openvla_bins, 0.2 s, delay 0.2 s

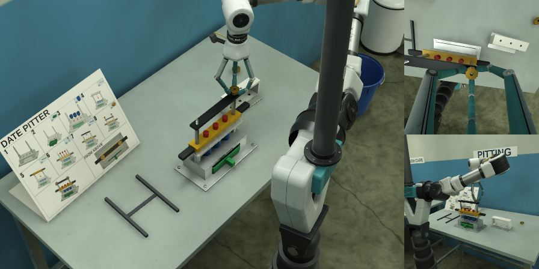R 103 -143 1831, 1 68 73, 89 -34 30, 27, tips 0 -20 199, 18 9 199, -17 10 199. Base. Camera 1503, 0 -68 -74

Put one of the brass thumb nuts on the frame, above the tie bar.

128 128 129 128 128 128 39 128 121 130 136 131 130 121 134 131 128 128 128
